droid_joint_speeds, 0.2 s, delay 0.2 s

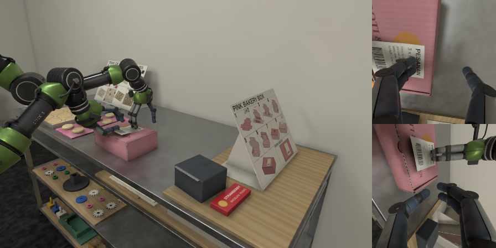R joints -24 -2 126 -5 -105 13, 539 -61 156, 86 13 -50, 49 8 87, 14, tips 0 -16 145, 12 14 146, -12 15 146. L joints -19 38 67 -16 -74 -152, 698 33 95, -9 -1 -100, 98 15 -9, 94, tips 0 68 146, 12 -43 149, -12 -44 149. Torso joints 613. Base. Camera 189 -832 463, 62 70 -35, 76 -65 2

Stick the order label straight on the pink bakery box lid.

[-0.01, 0.00, 0.01, 0.00, 0.00, 0.00, 0.89, 0.000, 0.000, 0.000, 0.000, 0.000, 0.000, 0.000, 0.000, 0.000, 0.00, -0.02, 0.03, -0.01, 0.01, 0.00, 0.06, 0.000, 0.000, 0.000, 0.000, -0.043, -0.010, 0.000, -0.044, -0.010, 0.000, 0.000, 0.000, 0.00]
